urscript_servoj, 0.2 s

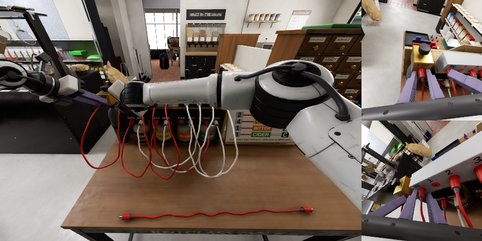R joints 107 -11 -107 65 -124 36 -50, 634 250 291, 71 54 -45, 0 -64 -77, 27. L joints 125 66 -119 92 -80 45 -148, 637 353 292, 70 -25 -66, -1 -94 34, 27. Torso joints 347. Base. Head 0 35. Camera 158 0 533, 82 0 -57, 0 -100 0
servoj([1.8751, -0.1924, -1.8725, 1.1406, -2.1663, 0.6331, -0.8808]) # right
rq_move(200) # right
servoj([2.1792, 1.1508, -2.0781, 1.6070, -1.3948, 0.7769, -2.5857]) # left
rq_move(201) # left
set_torso([0.347])
set_base([0.000, 0.000, 0.0000])
set_head([0.0001, 0.6112])

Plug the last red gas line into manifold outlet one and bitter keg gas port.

servoj([1.9219, -0.1190, -1.8533, 1.2915, -2.2064, 0.6875, -0.8085]) # right
servoj([2.2198, 1.1906, -2.0655, 1.6425, -1.3996, 0.8269, -2.5836]) # left
